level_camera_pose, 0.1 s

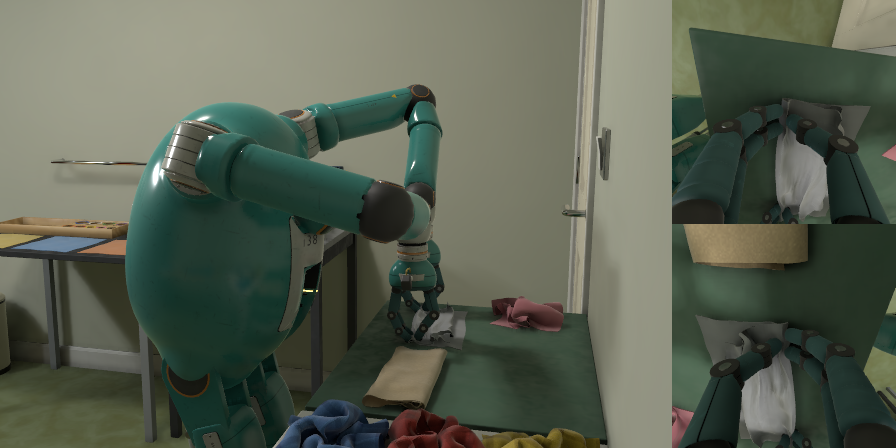R 147 461 1392, 2 100 -2, -98 2 21, 2, tips 0 -11 146, 12 9 147, -12 8 147. L 184 461 1587, 3 100 -1, 98 -3 -21, 3, tips 0 11 146, 12 -9 147, -12 -8 147. Base. Camera 1299, 0 17 98, 100 1 0
R537615598502600498402502521002t500500500i500500500m500500500 L546615647503600499598497479003t500500500i500500500m500500500 B500500500

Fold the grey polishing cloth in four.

R536615598501600498402501521000t500503500i500494500m500494499 L546616647503600499598497479000t500496500i500506500m500506500
